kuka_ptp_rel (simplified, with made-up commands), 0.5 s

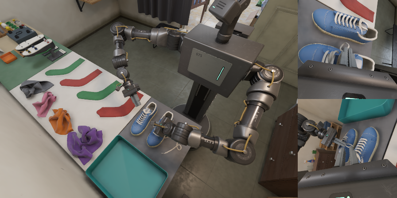R joints 94 70 -111 123 -20 11 -59, 481 -228 188, 30 80 -52, 50 -60 -63, 14. L joints 73 13 -79 90 -63 4 84, 478 -78 97, -17 -62 -77, -95 -9 28, 1. Torso joints 720. Base. Camera 767 148 920, -41 -39 -83, -65 76 -4

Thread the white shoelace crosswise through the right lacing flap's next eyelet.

L: PTP_REL {A1 -0.06, A2 -0.09, A3 0.08, A4 -0.46, A5 -0.05, A6 0.52, A7 -0.04}
L: GRIP(14.8)
